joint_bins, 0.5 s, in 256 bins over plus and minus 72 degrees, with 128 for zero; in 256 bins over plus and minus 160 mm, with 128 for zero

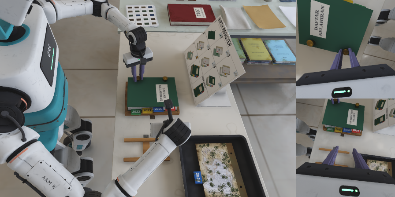R joints 54 46 -46 93 -92 85 -46, 509 -179 924, 7 50 -87, 99 -14 0, 60. L joints 72 35 -79 101 -105 93 -11, 453 145 870, 1 0 -100, -97 -26 -1, 25. Torso joints 372. Base. Camera 346 -534 1656, 14 56 -81, 98 -18 5

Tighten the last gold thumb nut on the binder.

128 128 128 128 128 128 128 119 133 129 121 129 131 124 25 37 128 128 128 128
